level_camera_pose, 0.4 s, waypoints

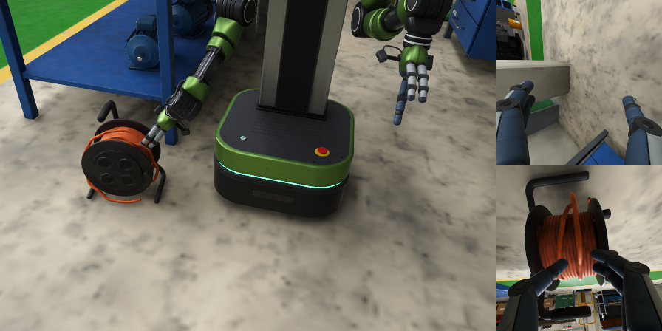R -278 792 1134, -62 78 0, -4 -3 -100, 35, tips 0 -26 146, 12 25 147, -12 27 147. L 383 438 805, -16 64 -75, 13 77 63, 126, tips 0 75 145, 12 -74 147, -12 -74 147. Camera 1042, 4 61 79, 100 -7 0
R430698534438578500496497400035t500500500i500500500m500500500 L596609451484564425513577563126t500500500i500500500m500500500

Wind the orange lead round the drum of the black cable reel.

R427686534460592497496495400034m500498500 L596610451
